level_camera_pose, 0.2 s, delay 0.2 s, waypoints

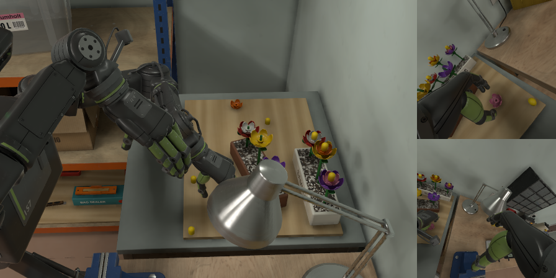R -94 603 576, 1 100 0, 93 0 -37, 96, tips 15 -12 123, 21 106 124, 4 106 125, -13 107 122, -28 104 102. L 22 930 737, 0 100 0, -96 0 29, 50, tips 15 -14 124, 24 -79 125, 6 -79 125, -10 -40 66, -22 -39 60. Base. Camera 998, 0 70 71, 100 0 0
R476651394501600500593500463096t500500500i500500500m500500500r500500500l500500500 L506732434500600500404500529050t500500500i500500500m500500500r500500500l500500500 B500500500

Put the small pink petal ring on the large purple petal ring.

L506734434500600499405501530050m500501501r501500501l500501500
